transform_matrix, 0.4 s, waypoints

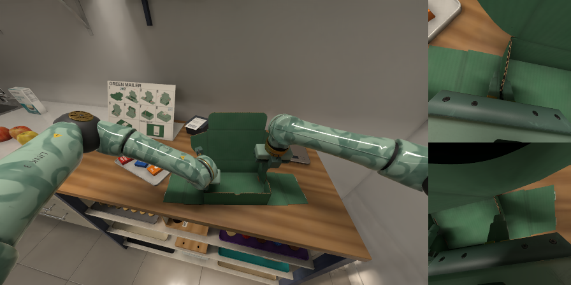R 541 -107 82, 17 4 -99, 16 -99 -2, 0. L 499 115 18, 51 8 -85, 14 -99 -1, 3. Base. Head 11 39. Camera 149 16 504, 77 14 -63, 18 -98 0
right matrix: 0.973 0.160 0.166 0.541 0.155 -0.987 0.043 -0.107 0.170 -0.016 -0.985 0.082; gripper: 0.000
left matrix: 0.847 0.144 0.512 0.499 0.119 -0.990 0.082 0.115 0.519 -0.009 -0.855 0.018; gripper: 0.003
base: 0.000 0.000 0.000
head: 0.183 0.680

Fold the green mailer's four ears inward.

right matrix: 0.975 0.160 0.154 0.533 0.156 -0.987 0.042 -0.110 0.159 -0.017 -0.987 0.072
left matrix: 0.849 0.137 0.511 0.500 0.113 -0.990 0.079 0.115 0.517 -0.009 -0.856 0.013; gripper: 0.005
head: 0.180 0.680
